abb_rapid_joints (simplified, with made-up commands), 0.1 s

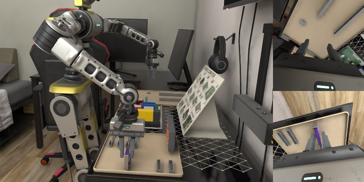R joints 36 83 -73 92 82 -54 101, 314 -494 810, -1 0 -100, -100 1 1, 23. L joints 90 76 -112 105 -96 69 -123, 381 392 911, 0 0 -100, 47 -88 0, 62. Torso joints 477. Base. Camera 392 -1267 1228, -6 97 -25, 100 7 2
T_ROB_R: MoveAbsJ [35.5,83.5,-72.5,92.2,81.7,-54.0,100.8], v10, fine, tool0;
T_ROB_R: g_MoveTo 22.8;
T_ROB_L: MoveAbsJ [90.2,76.4,-111.7,104.9,-95.7,69.2,-122.5], v10, fine, tool0;
T_ROB_L: g_MoveTo 62.1;
Set_torso [477.4];
Set_base [0.0,0.0,0.0];

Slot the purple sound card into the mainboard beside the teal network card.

T_ROB_R: MoveAbsJ [35.6,83.6,-72.5,92.3,81.8,-54.1,100.8], v10, fine, tool0;
T_ROB_R: g_MoveTo 0.0;
Set_base [0.1,0.2,0.0];
